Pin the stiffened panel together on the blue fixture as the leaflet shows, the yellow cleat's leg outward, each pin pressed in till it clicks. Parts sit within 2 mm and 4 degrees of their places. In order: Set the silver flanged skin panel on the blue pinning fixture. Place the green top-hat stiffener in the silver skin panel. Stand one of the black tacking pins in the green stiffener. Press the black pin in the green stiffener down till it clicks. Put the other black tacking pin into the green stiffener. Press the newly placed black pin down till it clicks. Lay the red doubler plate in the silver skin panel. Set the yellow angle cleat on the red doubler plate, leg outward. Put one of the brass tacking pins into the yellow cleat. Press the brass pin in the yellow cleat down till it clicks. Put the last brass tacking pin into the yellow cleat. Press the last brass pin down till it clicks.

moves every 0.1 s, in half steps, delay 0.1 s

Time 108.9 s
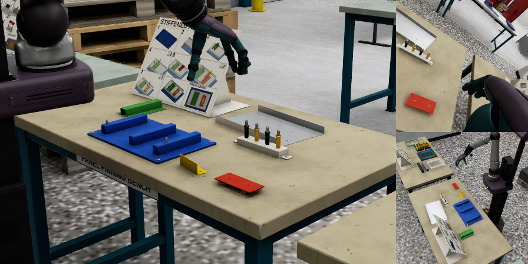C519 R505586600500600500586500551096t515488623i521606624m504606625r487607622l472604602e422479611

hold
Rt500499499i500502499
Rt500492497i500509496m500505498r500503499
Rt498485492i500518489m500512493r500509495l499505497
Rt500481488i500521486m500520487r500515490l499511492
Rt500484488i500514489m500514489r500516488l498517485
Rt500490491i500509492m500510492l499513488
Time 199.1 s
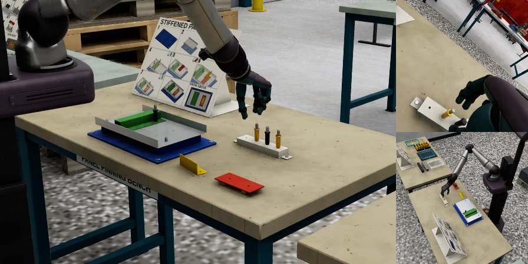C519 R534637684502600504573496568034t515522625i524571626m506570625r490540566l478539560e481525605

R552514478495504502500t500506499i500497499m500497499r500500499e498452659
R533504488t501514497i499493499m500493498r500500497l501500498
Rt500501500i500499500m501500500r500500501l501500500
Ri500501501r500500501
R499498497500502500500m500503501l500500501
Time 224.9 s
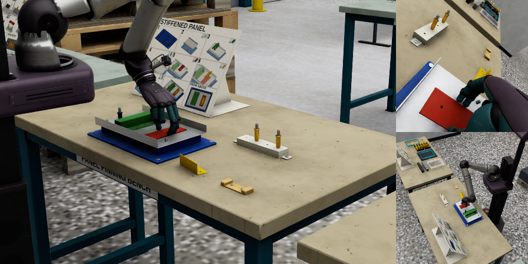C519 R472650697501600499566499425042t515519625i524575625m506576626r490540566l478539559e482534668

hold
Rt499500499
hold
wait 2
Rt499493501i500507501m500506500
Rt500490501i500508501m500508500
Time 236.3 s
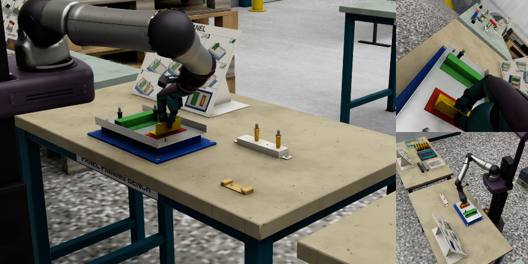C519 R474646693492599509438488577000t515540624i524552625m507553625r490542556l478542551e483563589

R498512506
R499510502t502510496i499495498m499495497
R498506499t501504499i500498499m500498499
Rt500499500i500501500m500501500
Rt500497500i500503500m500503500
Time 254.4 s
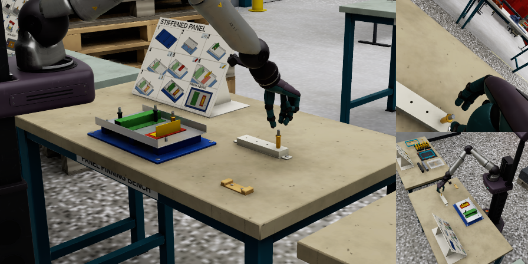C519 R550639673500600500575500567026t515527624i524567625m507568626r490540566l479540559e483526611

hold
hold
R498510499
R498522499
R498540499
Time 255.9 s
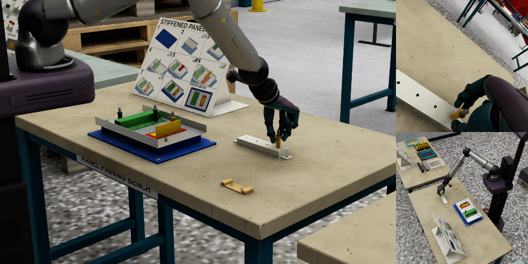C519 R549650673500600500574500567017t515531624i524563625m506562626r490540566l479540559e487533613

Rt500504500i500495500m500494500
Rt500504500i500494500m500494500
Rt500504500i500494500m500494500
Rt500499500i500494500m500499499
Rt500502499i500498499m500497498
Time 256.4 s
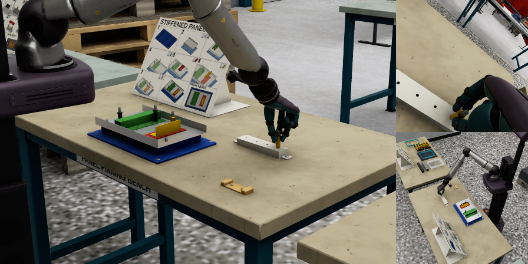C519 R550650673500600500575500567006t515535625i524555626m506556627r490540566l479540559e487533613

Rt500504499i499500499r500500499
R498498499r500500498l500500499
R498490499
R498480499l500500499
R497468501
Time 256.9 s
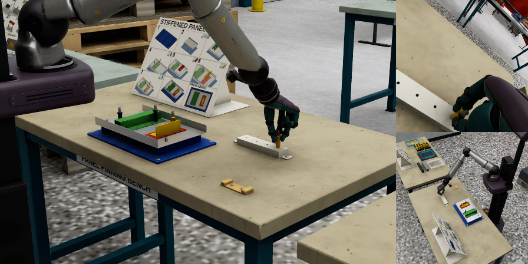C519 R550650673500600500575500567006t515535625i523555625m506556626r490540564l479540558e487533613

R497462501
R497462501
R498468499
R498478499
hold
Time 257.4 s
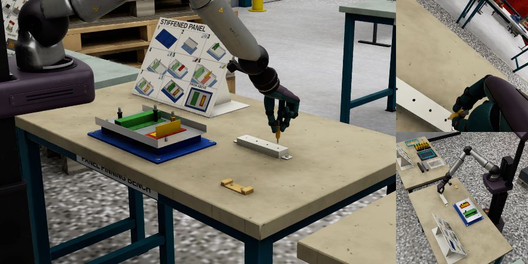C519 R549643673500600500575500567006t515535625i523555625m506556626r490540564l479540558e485528612

hold
hold
R496484500
R491468501
R477448504500496500500
R456438508500494500500
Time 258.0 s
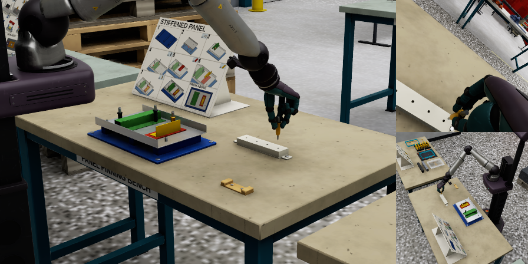C519 R549640673500600500575500567006t515535625i523555625m506556626r490540564l479540558e483526611

R427438516500492500500
R400450522500492500500
R384468526500492500500
R377484528498492499500
R372494528498492499500
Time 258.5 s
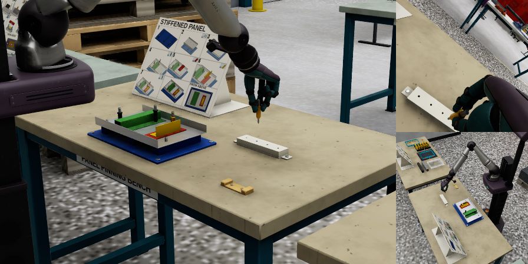C519 R534629677500600500571499570006t515535625i523555625m506556626r490540564l479540558e475511614

R372496528500490500500
R373498526499490502500
R374498524499490502500
R373498526499492502500
R373498526500492500500
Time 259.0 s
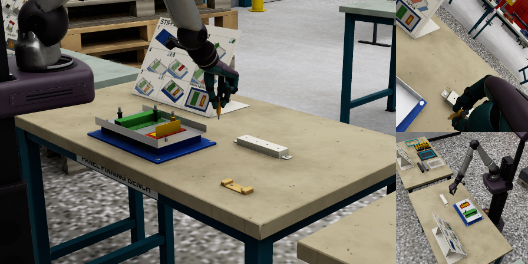C519 R507628682501600500566500575006t515535625i523555625m506556626r490540564l479540558e466498629

R373500526498492499500
R373502526498490499500
R375508527498490499500
R380518525500492500500
R401536520500492500500
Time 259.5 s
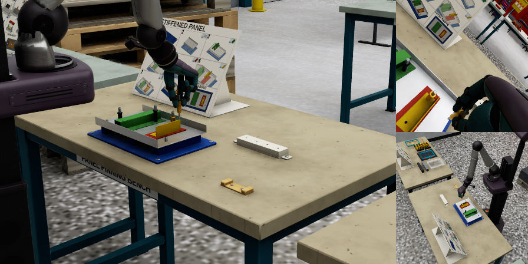C519 R480629688501600499561500579006t515535625i523555625m506556626r490540564l479540558e457492646

R428552512
R459554505499496502500
R480546501
R494528500500498500500
hold
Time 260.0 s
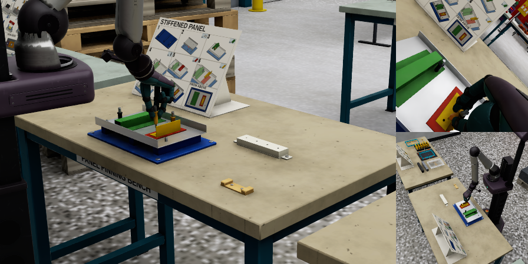C519 R465638692500600499558501582006t515535625i523555625m506556626r490540564l479540558e462499659

R499504497
R499500497
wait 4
R500498496
hold
hold
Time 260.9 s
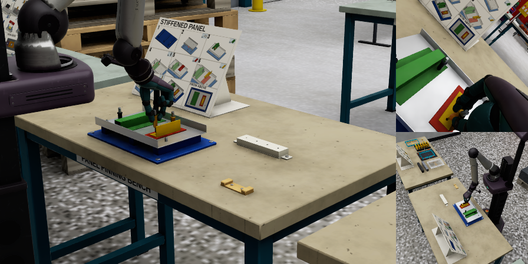C519 R465640692501600499557500582006t515535625i523555625m506556626r490540564l479540558e463501661

R501500498
hold
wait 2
R499500497
R498502499
R498504499
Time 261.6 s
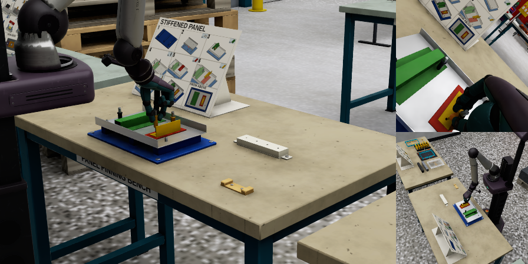C519 R466640691501600499557500582006t515535625i523555625m506556626r490540564l479540558e463501660

R498506499
R498506499
R499506497
R499506497
R499508497
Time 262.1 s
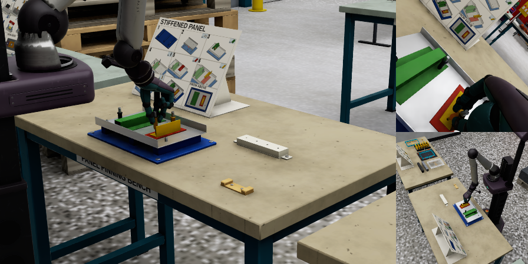C519 R465641692501600499557500582006t515535625i523555625m506556626r490540564l479540558e464503661

R498510499
R498510499
hold
R499502497
R499500497
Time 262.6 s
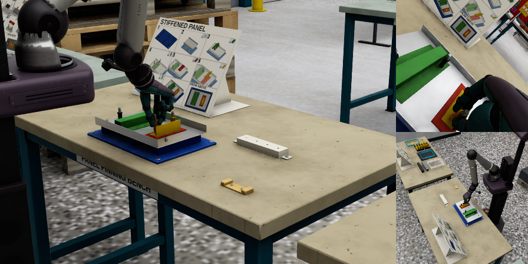C519 R465643692501600499557500582006t515535625i523555625m506556626r490540564l479540558e466505663

hold
hold
R499504497t500509497i500497499m500495498r500500499
R499508497t500510497i499496499l500500499
Rt500503499i500499499m500498499
